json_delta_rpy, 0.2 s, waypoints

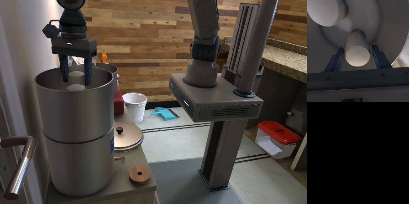R 584 249 1021, 1 0 -100, 91 -41 1, 58. Camera 518 877 1252, -24 -87 -44, -97 23 7

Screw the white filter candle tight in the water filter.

{"arm": {"position": {"x": -0.4, "y": 0.1, "z": -0.8}, "rotation": {"roll": -0.4, "pitch": -0.1, "yaw": 28.0}, "grip": 0.54}}
